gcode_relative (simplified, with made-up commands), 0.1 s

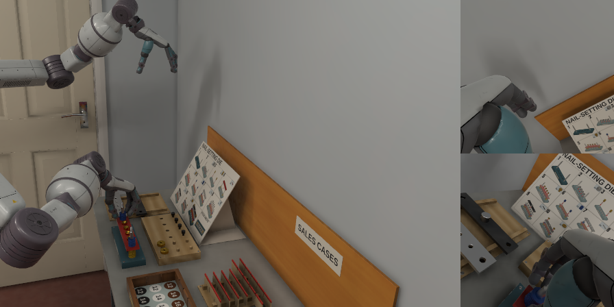R 589 -91 96, 3 1 -100, 98 21 4, 29, tips 22 33 153, 34 83 155, 9 83 155. L 800 131 587, 0 0 -100, -100 0 0, 119, tips 22 14 152, 30 -130 154, 6 -130 154. Base. Camera 236 -1608 888, 44 83 -34, 89 -45 5

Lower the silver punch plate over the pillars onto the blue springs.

T1 G91 G1 X0.0 Y0.1 Z4.0 A0.0 B0.0 C0.0 S29.2
